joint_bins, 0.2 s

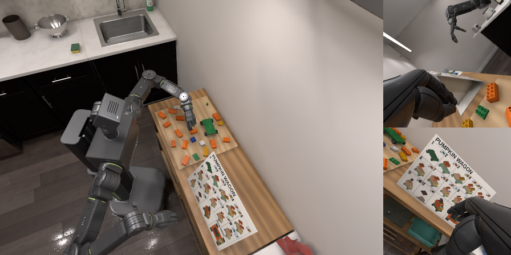R joints 123 99 -91 131 -79 80 -170, 360 -338 1061, 0 0 -100, 91 42 0, 81, tips 13 -10 103, 18 89 104, 3 90 105, -11 90 102, -24 88 86. L joints 30 84 -33 120 143 -41 -74, 426 210 978, 27 -48 -84, -17 83 -53, 0, tips 13 -35 104, 20 -42 105, 6 -42 105, -8 -34 51, -18 -34 46. Torso joints 650. Base. Camera 480 -497 2068, -4 55 -83, 99 10 2

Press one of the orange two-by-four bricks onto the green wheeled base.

128 128 128 128 128 128 128 255 128 128 128 128 128 128 128 128 128 128 128 128 128 128 128 181 103 73 122 124 123 135 0 128 128 128 128 128 128 128 128 128 128 128 128 128 128 128 129 128 128 128
